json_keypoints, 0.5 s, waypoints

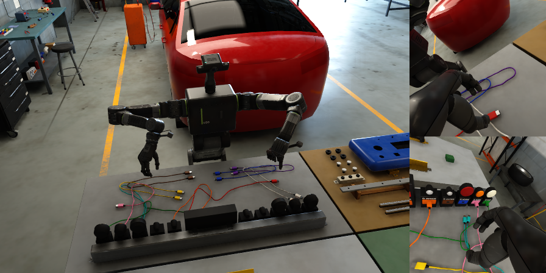R 441 -372 216, 9 10 -99, 77 -64 0, 44, tips 15 17 124, 24 76 125, 6 77 125, -10 40 66, -21 39 59. L 408 289 133, 0 15 -99, 100 -6 -1, 50, tips 15 -14 124, 24 -79 125, 6 -79 125, -10 -40 66, -21 -39 60. Base. Camera 1667 -279 1191, -83 11 -55, 16 99 -3
{"right": {"points": [430.3, -384.0, 334.7, 416.1, -351.1, 215.8, 465.5, -392.3, 215.9], "thumb": [15.3, 17.1, 124.4], "index": [24.0, 76.3, 125.1], "middle": [6.1, 76.6, 125.0], "ring": [-9.8, 40.2, 65.6], "little": [-21.3, 38.7, 59.2]}, "left": {"points": [407.9, 271.9, 251.5, 442.6, 287.4, 132.4, 372.9, 291.3, 133.1], "thumb": [14.8, -14.2, 124.0], "index": [23.6, -79.1, 125.2], "middle": [6.0, -78.8, 124.8], "ring": [-9.9, -40.3, 66.4], "little": [-21.5, -39.1, 60.0]}, "base": [0.0, 0.0, 0.000]}

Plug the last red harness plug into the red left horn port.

{"right": {"points": [430.3, -377.8, 336.9, 416.1, -345.5, 217.7, 465.6, -386.6, 218.1], "thumb": [15.2, 16.7, 124.6], "index": [24.0, 76.2, 125.1], "middle": [6.2, 77.1, 125.1], "ring": [-9.8, 40.2, 65.8], "little": [-20.7, 39.6, 58.6]}, "left": {"points": [407.9, 277.7, 249.9, 442.6, 292.8, 130.8, 372.8, 296.7, 131.4], "thumb": [14.5, -14.5, 124.1], "index": [23.3, -79.1, 125.5], "middle": [6.0, -79.0, 124.8], "ring": [-9.9, -40.3, 66.5], "little": [-21.3, -39.1, 60.1]}, "base": [-0.9, -34.3, -0.001]}
